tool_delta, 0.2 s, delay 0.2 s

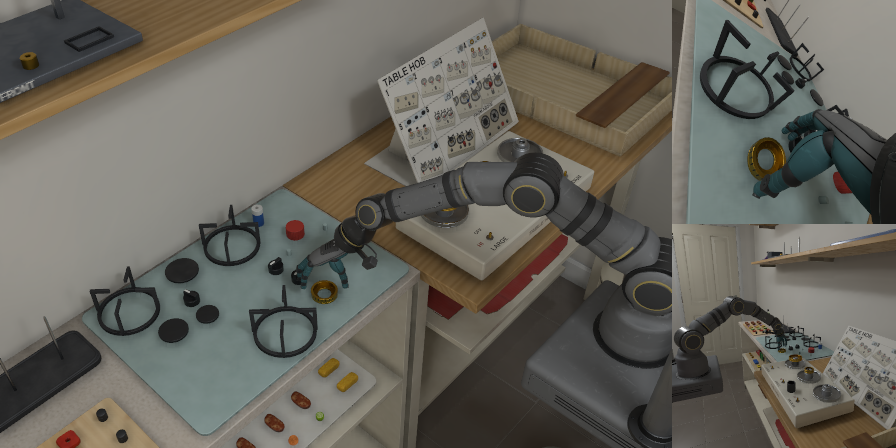R -54 1116 1070, 0 100 -1, -100 0 6, 74, tips 13 -4 105, 18 83 106, 3 82 105. Base. Camera 1159, -2 66 75, 100 3 0

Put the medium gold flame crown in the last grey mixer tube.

R499500520500500500501t500500500i500500500m500500500 B500500500
